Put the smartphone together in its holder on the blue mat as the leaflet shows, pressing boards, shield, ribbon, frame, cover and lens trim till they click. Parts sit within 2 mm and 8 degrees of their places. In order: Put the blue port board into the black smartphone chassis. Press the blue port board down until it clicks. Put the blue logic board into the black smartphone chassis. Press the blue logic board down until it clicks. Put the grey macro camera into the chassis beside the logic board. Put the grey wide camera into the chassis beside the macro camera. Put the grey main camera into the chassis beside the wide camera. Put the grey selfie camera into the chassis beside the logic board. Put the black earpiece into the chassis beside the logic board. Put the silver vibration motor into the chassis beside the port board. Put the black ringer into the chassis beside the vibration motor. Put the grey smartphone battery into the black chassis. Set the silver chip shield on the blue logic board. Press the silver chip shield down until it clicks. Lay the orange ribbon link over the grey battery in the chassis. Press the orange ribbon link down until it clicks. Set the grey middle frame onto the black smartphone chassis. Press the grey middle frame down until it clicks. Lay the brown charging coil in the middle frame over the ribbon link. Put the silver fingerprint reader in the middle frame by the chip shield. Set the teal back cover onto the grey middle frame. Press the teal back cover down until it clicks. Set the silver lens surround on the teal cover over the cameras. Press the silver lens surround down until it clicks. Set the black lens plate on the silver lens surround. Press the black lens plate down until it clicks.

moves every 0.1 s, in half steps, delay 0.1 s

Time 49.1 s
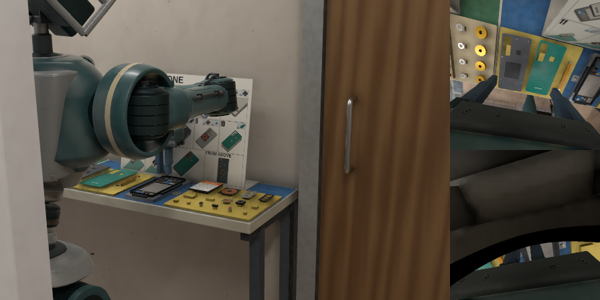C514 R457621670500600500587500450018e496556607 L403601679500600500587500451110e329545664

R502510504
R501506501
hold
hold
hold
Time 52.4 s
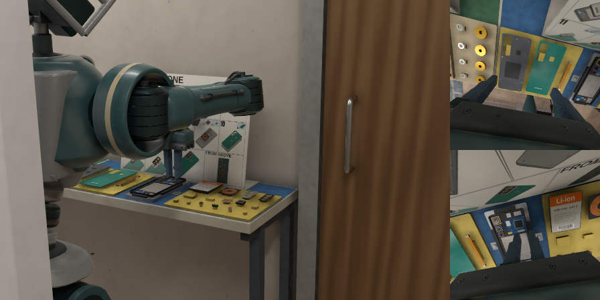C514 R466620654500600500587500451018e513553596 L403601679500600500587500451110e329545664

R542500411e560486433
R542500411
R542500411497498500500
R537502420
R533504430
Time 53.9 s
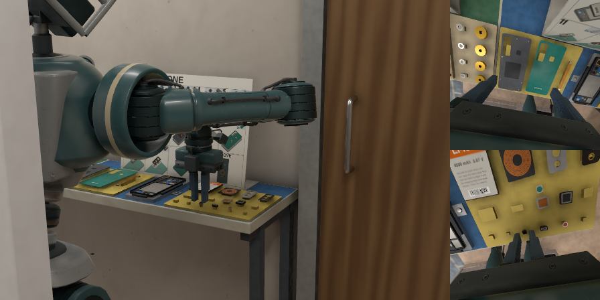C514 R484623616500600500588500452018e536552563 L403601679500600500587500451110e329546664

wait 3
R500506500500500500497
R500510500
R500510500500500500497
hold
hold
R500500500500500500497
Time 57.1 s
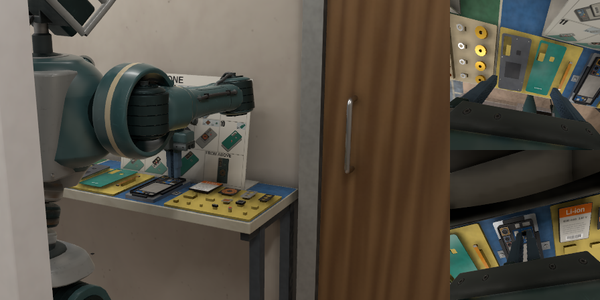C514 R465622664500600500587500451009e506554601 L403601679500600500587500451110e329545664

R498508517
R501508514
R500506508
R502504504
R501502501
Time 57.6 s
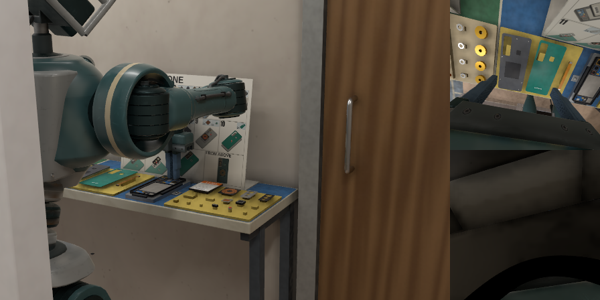C514 R464624668500600500587500450009e502556604 L403601679500600500587500451110e329545664

hold
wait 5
R500502500
R500504500
hold
R500502500500500500505
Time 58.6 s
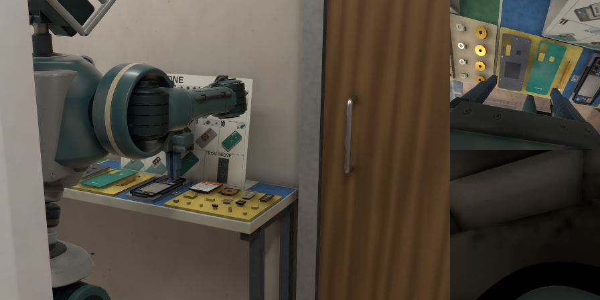C514 R464624668500600500587500450009e502556604 L403601679500600500587500451110e329545664

hold
hold
hold
hold
R500494500
R500490500
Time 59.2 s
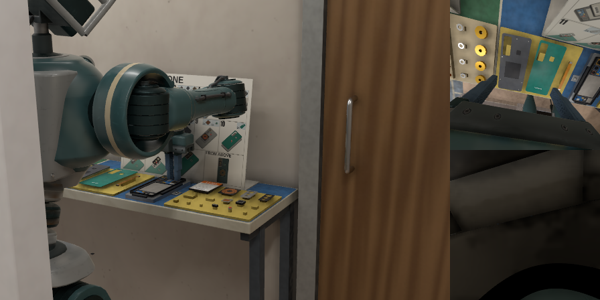C514 R464625668500600500587500450014e502557604 L403601679500600500587500451110e329545664

R500490500
R500494500
R500496500
hold
hold
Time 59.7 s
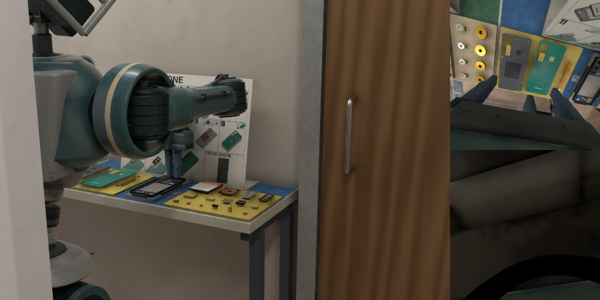C514 R464623668500600500587500450014e502556604 L403601679500600500587500451110e329545664

hold
R501494499500500500510
R503486494
R512484478
R522488458
R535494435
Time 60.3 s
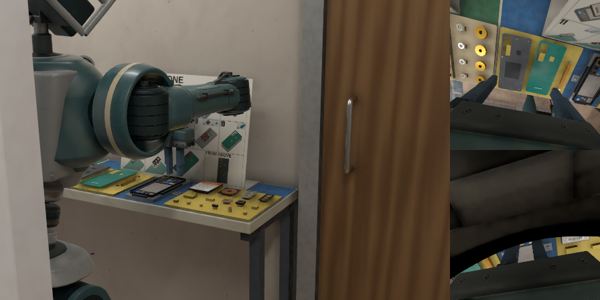C514 R465621666500600500586500450024e504554603 L403601679500600500587500451110e329545664

R543498417
R545500409500500500500
R545500409
R548500408
R548500408
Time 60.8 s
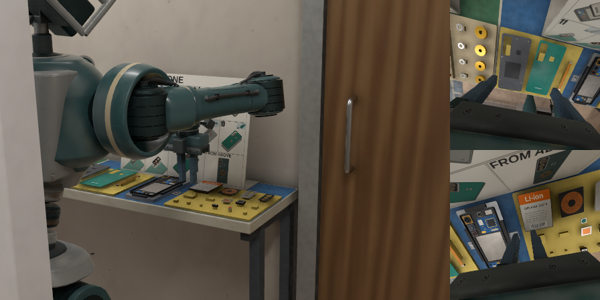C514 R477620644500600501587500450024e522552587 L403601679500600500587500451110e329545664

R546500407
R545502409
R543504417
R537504429
R528508445e521494444
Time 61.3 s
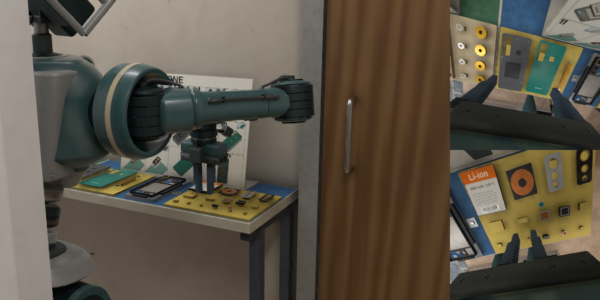C514 R488620621500600501587500450024e535551566 L403601679500600500587500451110e329545664

R520510456
R514510470500502500500
R512510478
R508510488
R504508493
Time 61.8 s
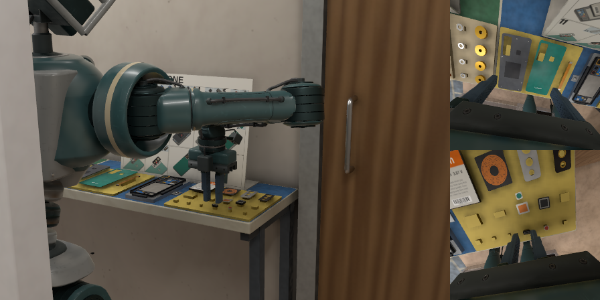C514 R493622612500600501586500449024e539551554 L403601679500600500587500451110e329545664

R501506496
hold
hold
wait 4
R500504500500500500497
R500508500
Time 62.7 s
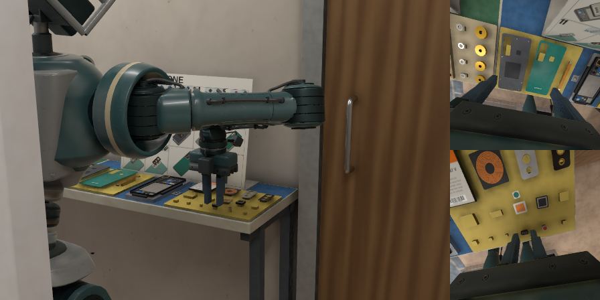C514 R493623611500600500586500449023e539552553 L403601679500600500587500451110e329545664

R500508500
R500504500
hold
R500500500500500500497
hold
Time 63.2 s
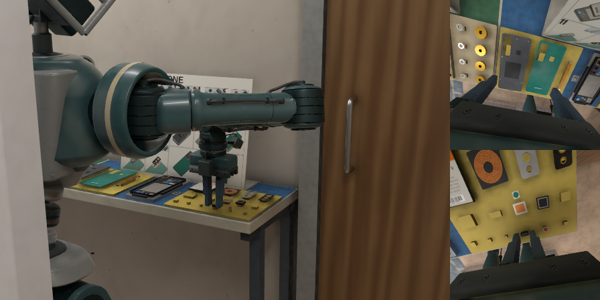C514 R493625611500600500586500449018e539553553 L403601679500600500587500451110e329545664

R500500500500500500497
hold
R500500500500500500497
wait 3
R499494501
R496486507
R487474526
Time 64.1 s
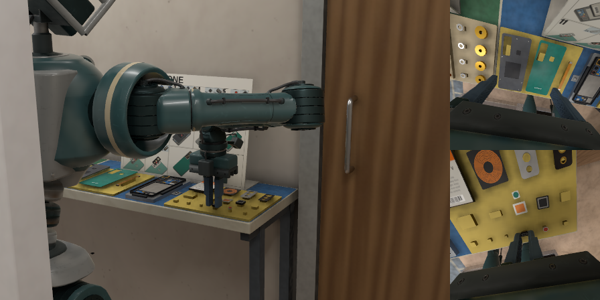C514 R493625611500600500586500449015e539552553 L403601679500600500587500451110e329545664

R478468551
R467478575
R458492594
R451500604500498500500
R451500604
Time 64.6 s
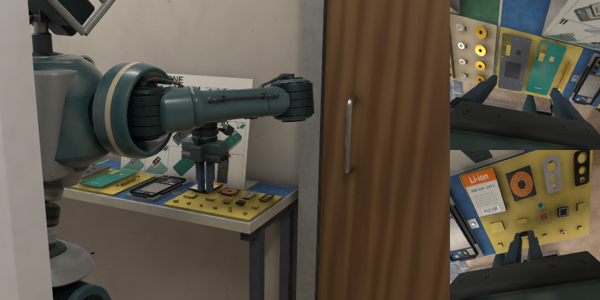C514 R487619626500600500586500449015e534551568 L403601679500600500587500451110e329545664

R451500604
R454502601
R457506593
R462510581
R468512563
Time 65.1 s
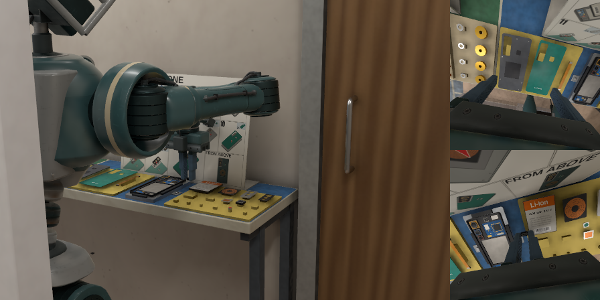C514 R474619652500600500587500450015e518553592 L403601679500600500587500451110e330545664

R477512546
R485512532
R491510525
R497510519
R501508514
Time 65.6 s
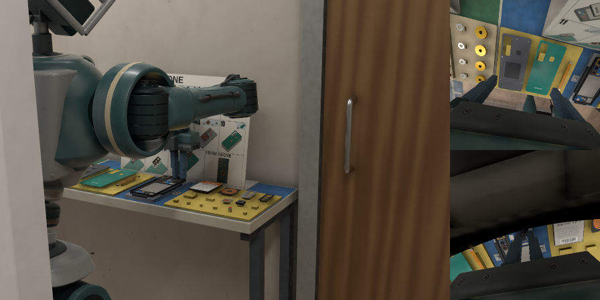C514 R468622664500600500587500450015e508555600 L403601679500600500587500451110e329545664

R500506508
R500504506
hold
hold
hold
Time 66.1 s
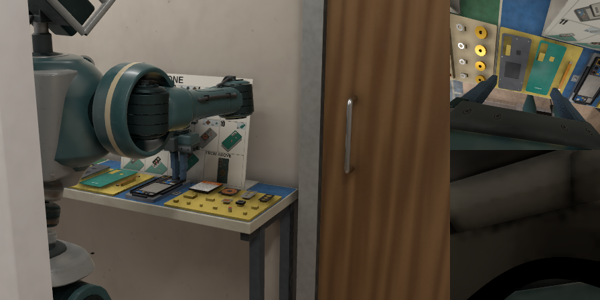C514 R468624666500600501587500450015e506556601 L403601679500600500587500451110e329545664

hold
hold
hold
hold
R501500499
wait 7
R500502500500500500504
hold
R500500500
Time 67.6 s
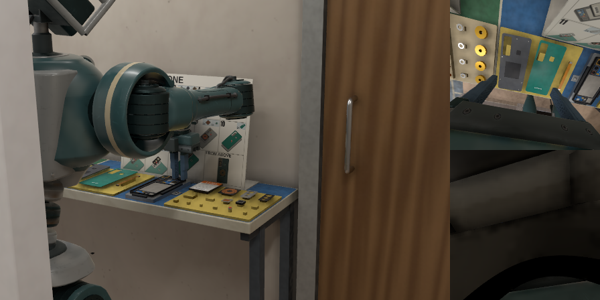C514 R468624666500600501587500450019e506556601 L403601679500600500587500451110e329545664

R500494500
R500488500
R500490500
R500494500
hold
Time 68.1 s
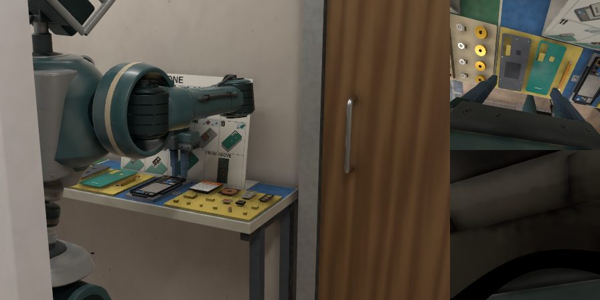C514 R468622666500600501587500450019e506556601 L403601679500600500587500451110e329545664

hold
hold
R501492499
R505486494
R514488475e523484486
R526494456
